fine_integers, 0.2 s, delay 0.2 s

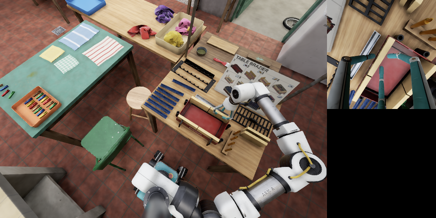R 610 -116 105, 3 -1 -100, -100 5 -3, 43, tips 0 -29 200, 24 14 199, -24 14 199. Base. Camera 106 25 970, 34 22 -91, 53 -85 -1
61000,-11641,10531,-21530,22620,-471,4329,0,-2883,19992,2400,1383,19936,-2391,1382,19928,0,0,0

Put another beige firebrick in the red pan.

61366,-19153,14187,-21695,22776,-73,4365,0,-2877,19995,2433,1388,19944,-2423,1388,19935,8,-4,0
